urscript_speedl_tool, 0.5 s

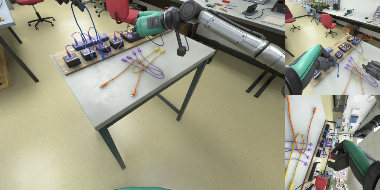R -7 246 529, -25 56 79, -96 -5 -27, 14, tips 15 27 124, 15 68 126, 7 44 74, -10 40 66, -21 39 60. L -206 137 504, 53 83 15, 26 1 -97, 0, tips 11 -42 125, 17 -49 125, 6 -45 63, -10 -43 56, -22 -42 51. Base. Head 0 40. Camera 401, 0 77 64, 100 0 0

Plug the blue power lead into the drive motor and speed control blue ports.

speedl(in_tool([0.001, -0.001, 0.001, 0.00, 0.00, 0.00]), a=5) # right
rq_move(220) # right
set_thumb([0.000, 0.003, 0.000]) # right
set_index([0.000, 0.000, 0.000]) # right
set_middle([0.000, 0.000, 0.000]) # right
set_ring([0.000, 0.000, 0.000]) # right
set_little([0.000, 0.000, 0.000]) # right
speedl(in_tool([0.000, 0.000, 0.000, 0.00, 0.00, 0.00]), a=5) # left
rq_move(255) # left
set_thumb([0.000, 0.000, 0.000]) # left
set_index([0.000, 0.000, 0.000]) # left
set_middle([0.000, 0.000, 0.000]) # left
set_ring([0.000, 0.000, 0.000]) # left
set_little([0.000, 0.000, 0.000]) # left
set_base([0.000, 0.000, 0.000])
set_head([0.00, 0.00])
